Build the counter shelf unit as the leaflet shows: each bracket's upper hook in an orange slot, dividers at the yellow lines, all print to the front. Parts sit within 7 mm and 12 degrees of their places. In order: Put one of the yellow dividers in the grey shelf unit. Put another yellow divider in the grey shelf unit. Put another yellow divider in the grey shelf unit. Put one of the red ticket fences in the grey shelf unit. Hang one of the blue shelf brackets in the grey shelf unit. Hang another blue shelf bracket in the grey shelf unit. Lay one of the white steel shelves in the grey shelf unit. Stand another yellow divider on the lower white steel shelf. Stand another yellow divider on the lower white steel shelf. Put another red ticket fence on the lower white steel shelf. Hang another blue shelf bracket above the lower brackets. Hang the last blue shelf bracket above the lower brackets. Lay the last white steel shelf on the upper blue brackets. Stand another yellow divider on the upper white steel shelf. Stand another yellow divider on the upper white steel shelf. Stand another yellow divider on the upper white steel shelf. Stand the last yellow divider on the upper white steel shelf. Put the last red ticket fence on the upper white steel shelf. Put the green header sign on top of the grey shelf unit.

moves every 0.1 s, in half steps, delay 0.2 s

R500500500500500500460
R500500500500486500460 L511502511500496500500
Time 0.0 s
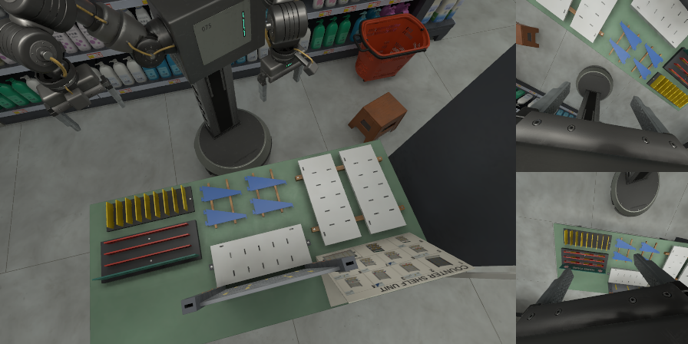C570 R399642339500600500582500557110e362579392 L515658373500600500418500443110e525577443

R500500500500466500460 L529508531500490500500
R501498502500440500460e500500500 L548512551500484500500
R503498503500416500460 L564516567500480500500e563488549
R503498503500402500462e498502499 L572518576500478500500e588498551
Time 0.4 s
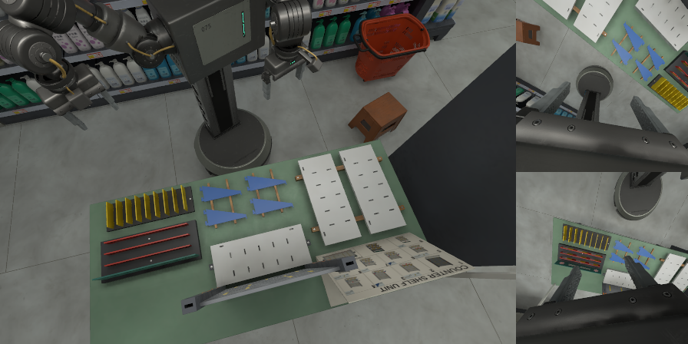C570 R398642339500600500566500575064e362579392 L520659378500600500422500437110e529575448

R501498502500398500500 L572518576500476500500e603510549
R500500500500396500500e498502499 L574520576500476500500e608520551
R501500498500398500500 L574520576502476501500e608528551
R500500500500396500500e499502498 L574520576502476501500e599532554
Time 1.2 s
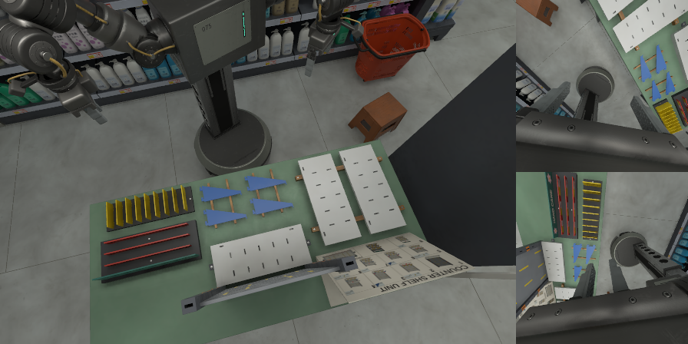C570 R399642339500600500432500573026e362579392 L551667410500600499448499415110e570584472

R500500500500398500500e497502497 L573520574501476498500
R500500500500398500500 L572518576501476498500
R498500499498396499500e500500500 L572518576502476499500
R499500502498396499500e498502499 L572518576502476501500
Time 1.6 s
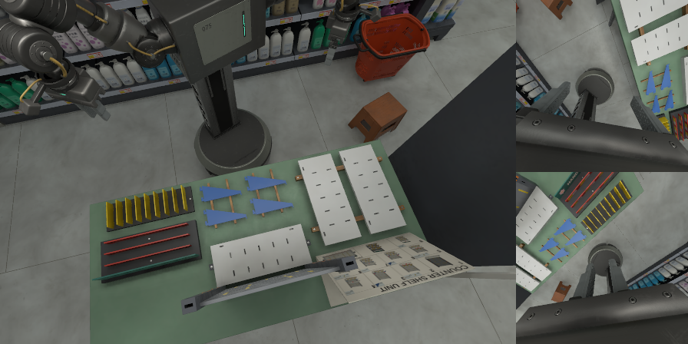C570 R399642339500600501400500507026e363579392 L566672426500600499464499407110e582591488

R500500500500396500500e499502498 L570518571500478500500
R500500500500410500500 L556514559501482498500
R500500500500432500500e500500500 L540510542502486499500
R498500499500458500500 L523504523
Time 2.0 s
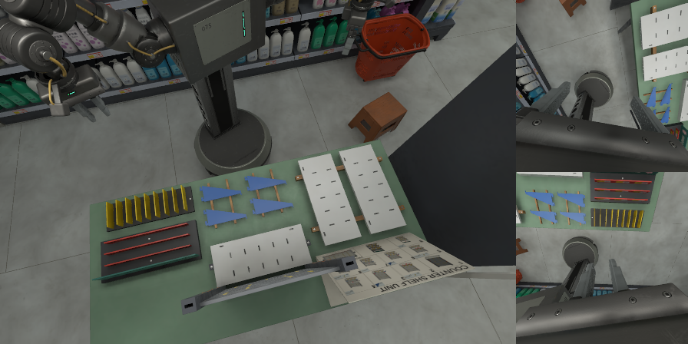C570 R399642340500600500420500439026e362579392 L580676441500600500479500402110e588599503

R499500498500482500500 L508502508500496500500
hold
hold
hold
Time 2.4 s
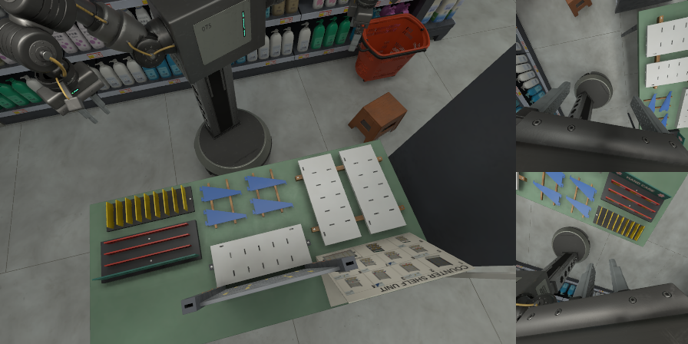C570 R398642339500600500434500425026e362579392 L583676444500600500483500401110e589601506

hold
B501500501
B504500509
B510500522
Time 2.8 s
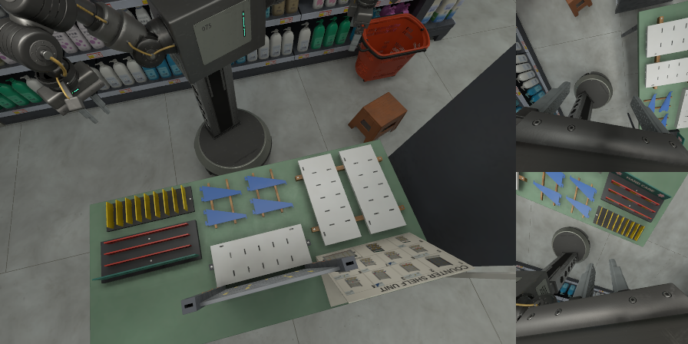C570 R399642339500600500433500425026e363579392 L583676444500600500483500401110e589601506

B517501537
R509502497 L507502498 B523501549
B528501559
R505500498 L504502501 B532502568
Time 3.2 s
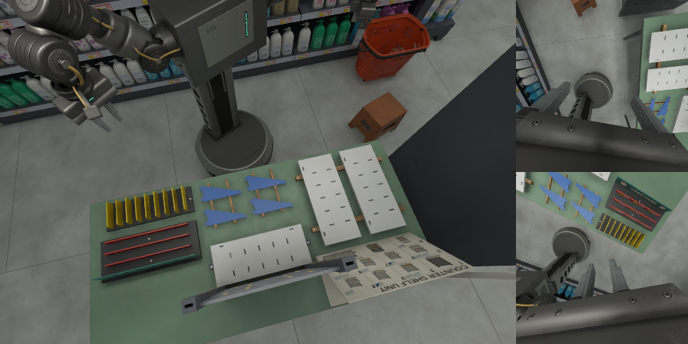C570 R415642330500600500441500419026e374579378 L589676452500600500493500400110e588601514

R503498499 B534502573
B534502573
B533502571
R499500502500498500500 B531502567
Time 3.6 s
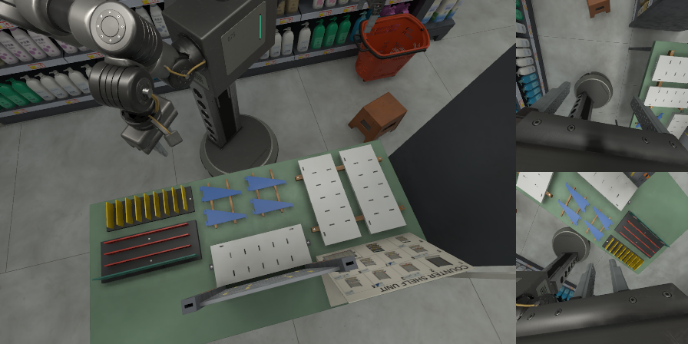C570 R455642314500600500459500409026e404579353 L599676471500600500514500401110e584601531

B527502559
B522501547
L497498500 B516501534
B510501519
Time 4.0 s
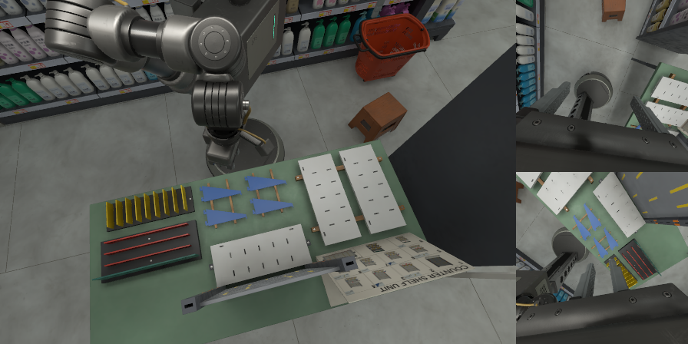C570 R491642308500600500477500403026e433579338 L604677488500600500531500405110e578601545

B506501505
R492500500 L494498497 B511500490
R496500499500502500500 L497498497 B525500478
R503502494500502500500 L506502494 B540499467
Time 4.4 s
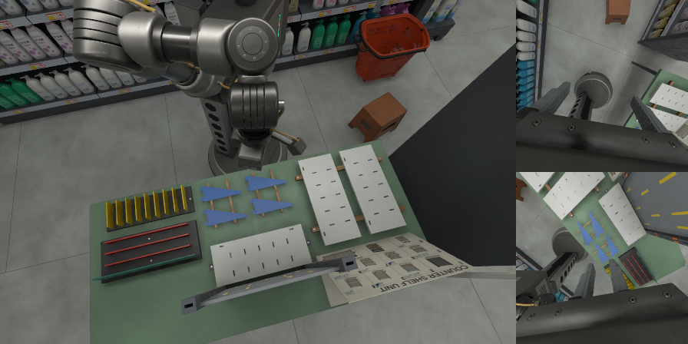C570 R496642307500600500480500402026e440579335 L605676489500600499534500406110e580601545

L515506490 B550498457
L515506489 B556498452
R501502496 B558498453
B553498456
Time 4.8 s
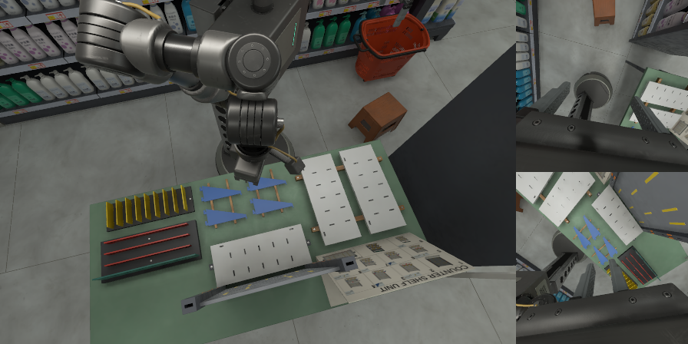C570 R499642296500600500468500405026e444579331 L629677464500600500523500403110e609601523

B547498460
R495498504 B535499471
B520500485
R499498506 L495498509 B507500493
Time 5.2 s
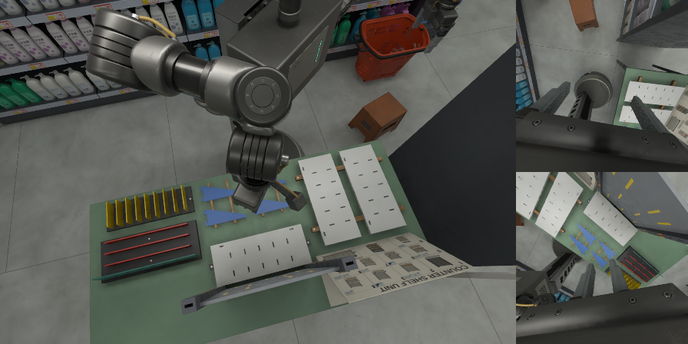C570 R499642285500600500457500410026e449579326 L647676436499600500511500401110e635601498

L493496512 B500500490
L492496509 B499500478
R495498501 B499500464
L503502490 B500500453
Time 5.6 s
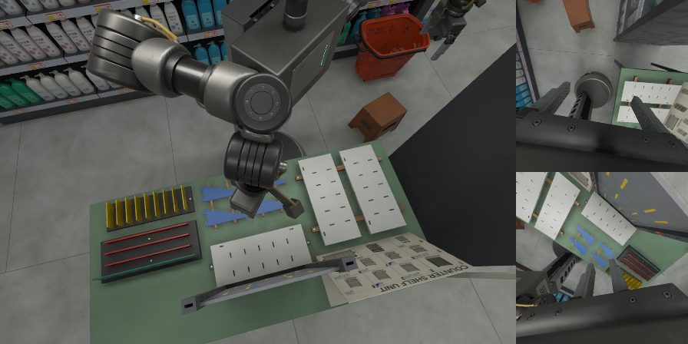C570 R494642286500600500453500412026e447579327 L649676431500600500507500400110e639601492

R502504492 L503502490 B500500443
B500500435
R494498504 B500500428
B500500424
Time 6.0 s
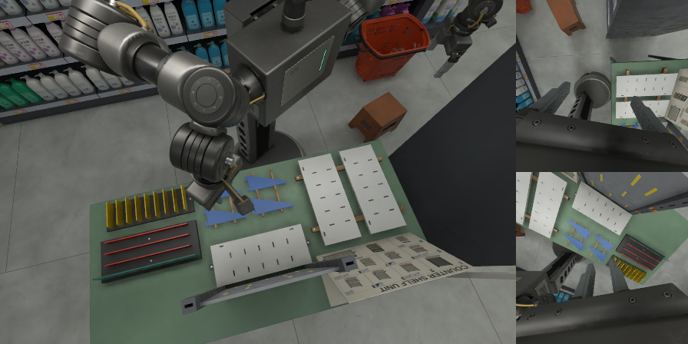C570 R473642290500600500439500420026e432579340 L649677408499600500491500400110e649601470

L498498499 B500500425
L501500496500502500500 B500500426
B500500428
B500500433
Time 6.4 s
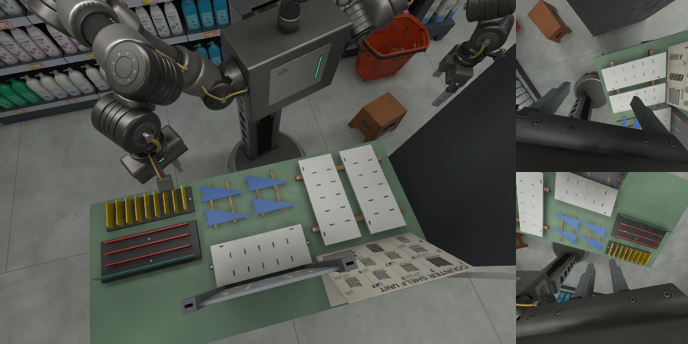C570 R443642303500600500423500436026e416579361 L642676378500600500468500405110e656601439

B500500443
L500500504 B500500452
R502500500 B500500463
B500500475
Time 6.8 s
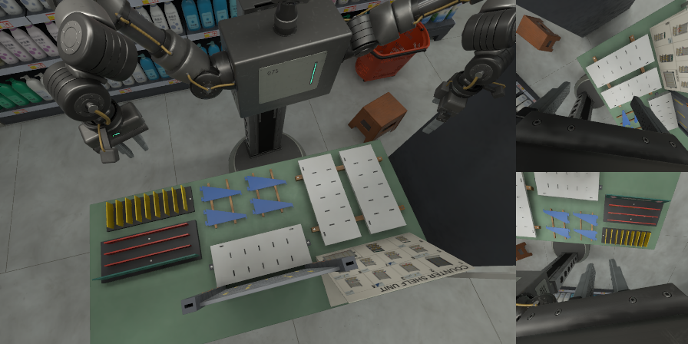C570 R423642318500600500413500451026e406579380 L632676356500600500451500413110e657601413

R504500500 L504500502500498500500 B501500488
R504500500
L502500502
hold
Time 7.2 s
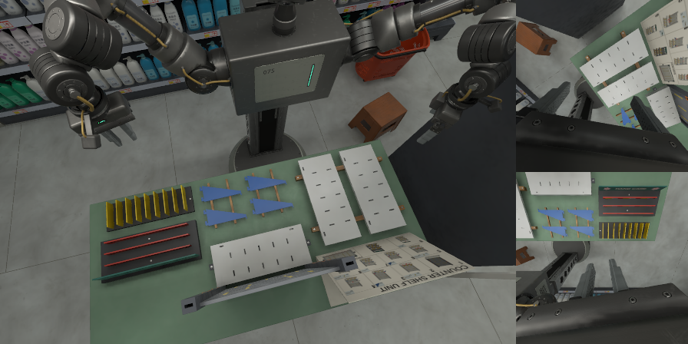C570 R419642322500600500411500455026e404579385 L629676351500600500448500415110e657601407

R500498500
hold
hold
hold
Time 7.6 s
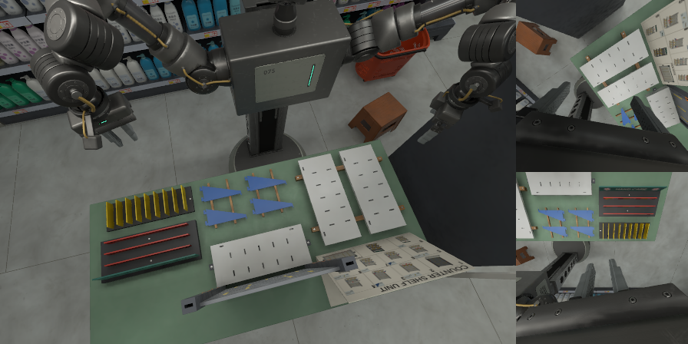C570 R419642322500600500411500455026e405579384 L629676351500600500448500415110e657601407

R500502500 L500504500
R500514500e500514500 L500514500e500514500
R500532500e500532500 L500530500e500532500
R500544500e500544500 L500544500e500544500
R500544500e500544500 L500546500e500544500
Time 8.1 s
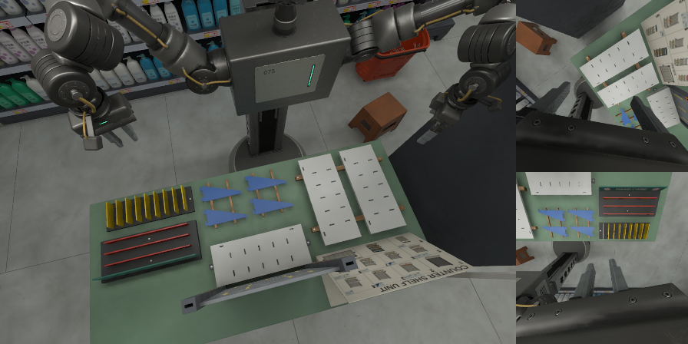C570 R419644322500600500411500455026e404582384 L629678351500600500448500415110e657604407

R500538500e504540502 L500538500e498540502
R500522500e504526502 L500522500e498526502
hold
hold
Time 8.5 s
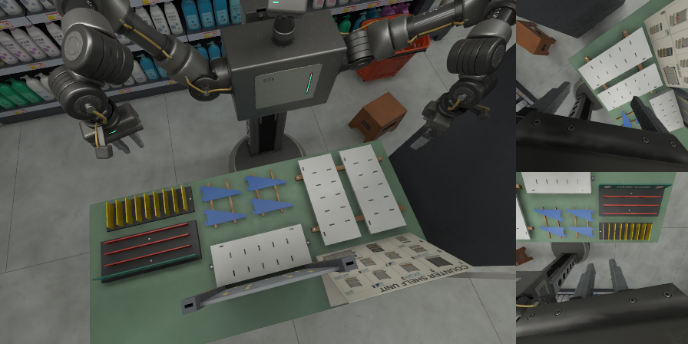C570 R419653322500600500411500455026e405590384 L629687351500600500448500415110e656613407

hold
R500502500
hold
hold
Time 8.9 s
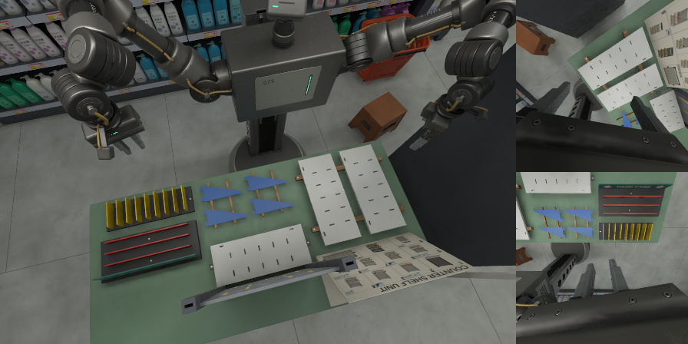C570 R419653322500600500411500455026e405590384 L629687351500600500448500415110e657612407

R494502497498500498500
R481506492495502494500
R464510488493504493500e477514510
R450516481491506489500e469520513
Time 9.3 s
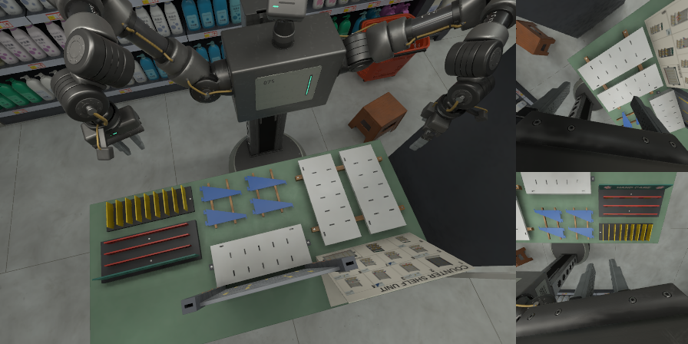C570 R418653321502600498411501455026e403591384 L629688351500600500448500415110e657612407

R437520477487506487500e460530516
R425530474484508486500e450540517
R413540473482510486500e444546520
R401552472482512484500e440556519
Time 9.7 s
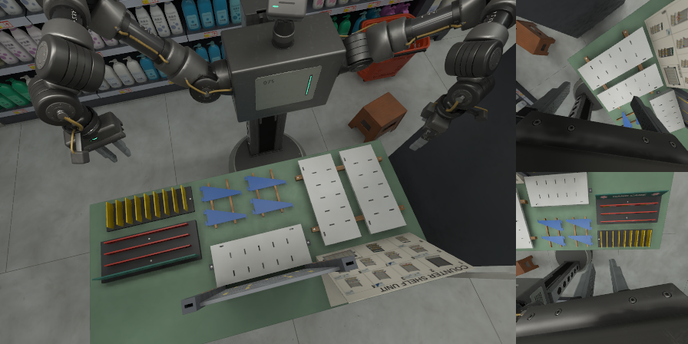C570 R405658316511599490409506459026e395597388 L629688351500600500448500415110e657613407

R392566471480512486500e437564517
R386582472481514488500e437572515
R387596476483514490500e437578511
R387612478483514492500e440586506
